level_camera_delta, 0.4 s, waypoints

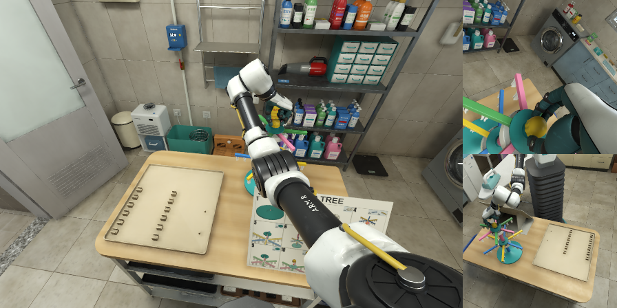R 167 427 649, 0 100 0, 95 0 30, 24, tips 15 27 124, 24 65 125, 6 66 125, -10 43 56, -22 42 51. Base. Head -30 42. Camera 790, 0 67 74, 100 0 0

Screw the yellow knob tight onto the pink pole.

R500498500500468500507t500496500i500504500m500504500r500500500l501499501 B500500500
